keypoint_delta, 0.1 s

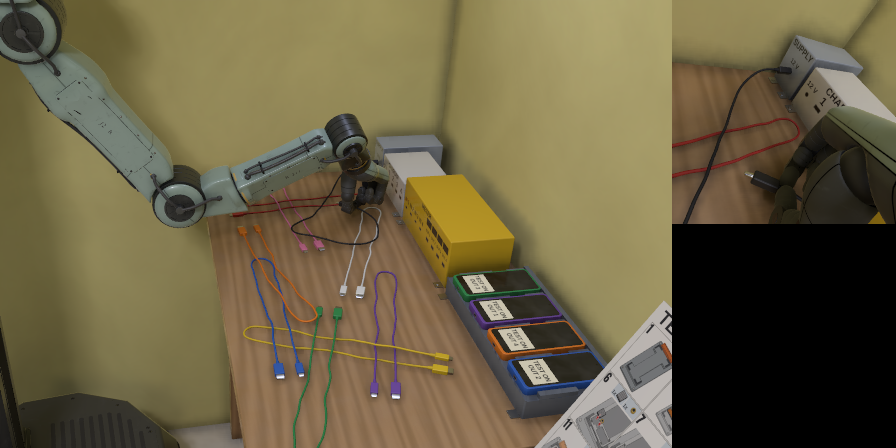R 82 816 1511, -10 99 5, 59 2 81, 0, tips 22 48 128, 25 65 130, 8 53 82, -13 49 73. Base. Camera 830, 2 49 87, 100 -5 0

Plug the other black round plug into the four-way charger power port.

R500483500500500500500500500t501507497i501493496m500500497r500501498 B500500500
